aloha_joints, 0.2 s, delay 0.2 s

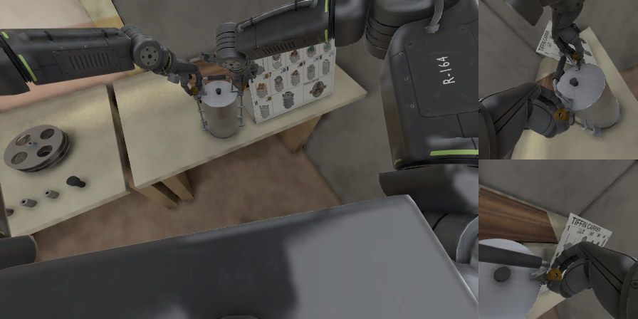R joints 107 20 -121 91 68 -75 110, 597 -104 208, 0 0 -100, 84 -55 0, 18, tips 13 24 104, 20 54 105, 4 55 105, -8 35 48, -18 34 44. L joints 102 29 -116 86 98 -34 8, 602 54 207, 0 -1 -100, -68 73 -1, 18, tips 13 -24 104, 20 -55 105, 5 -54 105, -8 -34 48, -18 -34 43. Torso joints 767. Base. Camera 118 -11 616, 45 -8 -89, -17 -98 0
[1.788, 0.506, -2.033, 1.498, 1.703, -0.585, 0.148, 0.22, 0.013, -0.024, 0.104, 0.020, -0.055, 0.105, 0.005, -0.054, 0.105, -0.008, -0.034, 0.048, -0.018, -0.034, 0.043, 1.864, 0.343, -2.105, 1.588, 1.194, -1.305, 1.922, 0.22, 0.013, 0.024, 0.104, 0.020, 0.054, 0.105, 0.004, 0.055, 0.105, -0.008, 0.035, 0.048, -0.018, 0.034, 0.044, 0.767, 0.000, 0.000, 0.000]

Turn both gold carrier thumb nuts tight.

[1.872, 0.405, -2.122, 1.619, 1.165, -0.818, 1.272, 0.28, 0.013, -0.021, 0.105, 0.020, -0.057, 0.105, 0.005, -0.056, 0.105, -0.008, -0.033, 0.048, -0.018, -0.034, 0.043, 1.894, 0.518, -2.139, 1.708, 1.107, -0.904, 1.392, 0.28, 0.013, 0.021, 0.104, 0.021, 0.057, 0.104, 0.004, 0.057, 0.106, -0.008, 0.035, 0.047, -0.018, 0.034, 0.044, 0.767, 0.000, 0.000, 0.000]
